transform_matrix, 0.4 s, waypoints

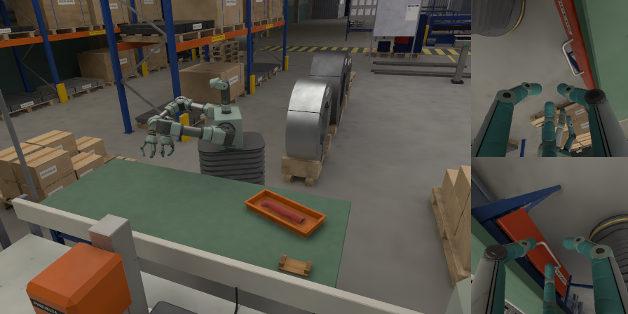R 597 -152 834, 22 38 -90, -97 3 -22, 50, tips 0 -33 147, 29 17 146, -28 17 146. L 460 -31 894, 21 -12 -97, 47 88 0, 30, tips 0 23 147, 20 -12 147, -20 -11 147. Base. Camera 121 2012 1814, -6 -90 -43, -100 9 -3
right matrix: 0.057 -0.974 0.217 0.597 -0.926 0.030 0.378 -0.152 -0.374 -0.222 -0.900 0.834; gripper: 0.050; thumb: 0.000 -0.033 0.147; index: 0.029 0.017 0.146; middle: -0.028 0.017 0.146
left matrix: -0.857 0.470 0.211 0.460 0.455 0.883 -0.118 -0.031 -0.242 -0.005 -0.970 0.894; gripper: 0.030; thumb: 0.000 0.023 0.147; index: 0.020 -0.012 0.147; middle: -0.020 -0.011 0.147
base: 0.000 0.000 0.000

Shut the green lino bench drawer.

right matrix: 0.039 -0.986 0.162 0.576 -0.955 0.011 0.296 -0.179 -0.294 -0.166 -0.941 0.869
left matrix: -0.857 0.470 0.212 0.460 0.455 0.883 -0.117 -0.031 -0.242 -0.004 -0.970 0.894; index: 0.020 -0.011 0.147; middle: -0.020 -0.011 0.146
